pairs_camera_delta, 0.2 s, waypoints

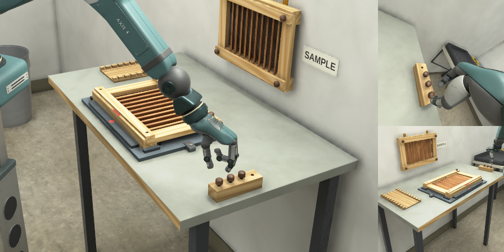R 74 96 1309, -2 89 46, 94 17 -29, 17, tips 15 24 125, 15 69 125, 6 44 74. Base. Camera 763, 1 -89 -46

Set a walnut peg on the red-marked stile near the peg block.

position x=-1 y=+10 z=+1 rotation rx=-0.4 ry=+0.1 rz=-0.2 grip=+1 thumb thumb_x=+0 thumb_y=+0 thumb_z=+0 index index_x=-1 index_y=+0 index_z=+0 middle middle_x=+0 middle_y=+0 middle_z=-1 | base forward=+0 left=+0 turn_left=+0.0
